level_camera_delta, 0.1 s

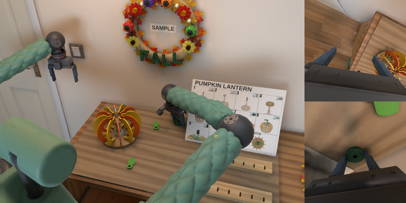R 93 994 1252, 21 96 18, -67 0 75, 53. L -480 758 1327, 0 100 0, 99 0 -17, 110. Camera 1022, -3 57 82, 100 5 0

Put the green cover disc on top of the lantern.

R495483499500500500490 L500500500
